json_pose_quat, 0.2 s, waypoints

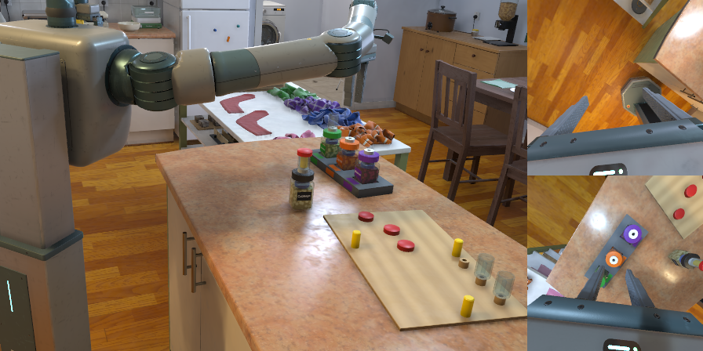R 682 -525 245, 0 -1 -100, -97 26 0, 50. L 457 311 306, 0 0 -100, 0 -100 0, 128. Base. Camera -928 -935 668, 85 36 -39, 41 -91 5
{"right": {"position": [0.682, -0.525, 0.245], "rotation": [0.001, 0.608, -0.794, 0.003], "gripper": 0.050}, "left": {"position": [0.457, 0.311, 0.306], "rotation": [0.000, 1.000, 0.000, -0.001], "gripper": 0.128}, "base": [0.000, 0.000, 0.000]}

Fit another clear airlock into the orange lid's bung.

{"right": {"position": [0.593, -0.612, 0.237], "rotation": [0.003, 0.605, -0.796, -0.001]}, "left": {"position": [0.458, 0.312, 0.305]}, "base": [0.000, 0.000, 0.001]}
